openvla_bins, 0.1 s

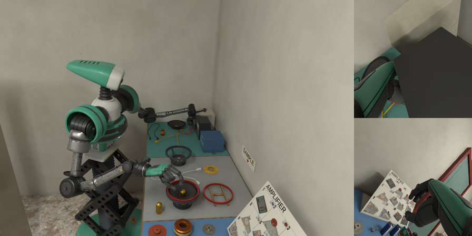R 1 282 1010, 68 73 -8, 66 -65 -38, 29, tips 15 25 124, 23 68 125, 6 69 126, -10 40 66, -21 39 59. L 143 89 1976, 10 96 25, 7 25 -97, 6, tips 14 -37 124, 24 -58 126, 6 -57 126, -10 -43 56, -22 -42 51. Base. Camera 886, 2 -92 -38

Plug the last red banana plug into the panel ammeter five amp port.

128 128 128 128 128 128 77 128 128 128 128 128 128 128 128 128 128 128 128 128 128 128 129 128 128 128 128 128 0 128 128 128 128 128 128 128 128 128 128 128 128 128 128 128 128 128 128
